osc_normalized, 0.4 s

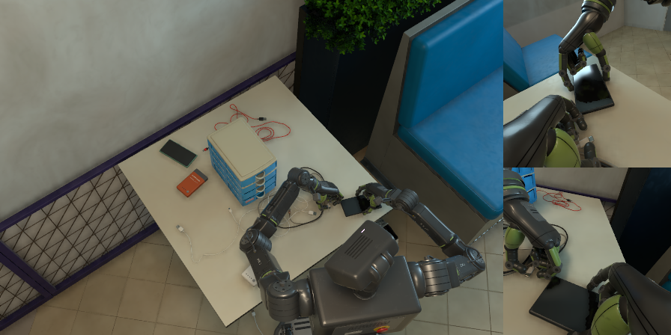R 449 -166 14, -4 42 -91, 99 13 1, 46, tips 17 4 124, 14 86 125, 7 45 63, -10 43 56, -22 42 51. L 457 -48 -5, -35 -10 -93, -26 97 0, 10, tips 18 -29 105, 18 -64 107, 6 -43 74, -10 -40 65, -22 -39 59. Base. Camera -373 341 1812, 50 -5 -86, -15 -99 -2

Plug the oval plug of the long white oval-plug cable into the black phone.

[0.000, 0.000, 0.000, 0.000, 0.000, 0.000, 0.35, 0.000, 0.000, 0.000, 0.000, 0.000, 0.000, 0.000, 0.000, 0.000, 0.000, 0.000, 0.000, 0.000, 0.000, 0.000, 0.000, 0.004, -0.002, -0.002, -0.005, 0.001, 0.78, 0.000, 0.000, 0.000, 0.000, 0.000, 0.000, 0.000, 0.000, 0.000, 0.000, 0.001, 0.006, 0.000, 0.000, 0.000, 0.000, 0.000, 0.000]
